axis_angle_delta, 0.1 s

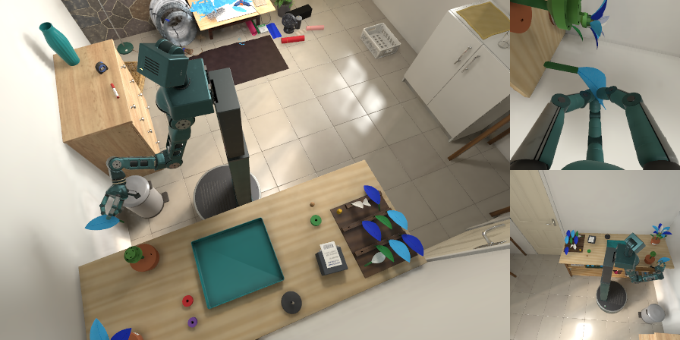R 510 268 281, 39 92 0, 31 -13 94, 1, tips 0 -7 152, 10 6 152, -7 4 152. Base. Camera -72 717 1478, -8 -39 -92, -97 23 -1

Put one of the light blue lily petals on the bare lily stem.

position: -0.3 0.2 0.1; rotation: -0.24 -0.72 -0.65 0.2; gripper: 0.0; thumb: 0.0 0.5 -0.2; index: -0.7 -0.4 -0.3; middle: 0.7 -0.4 -0.4
base: 0.0 0.0 0.0
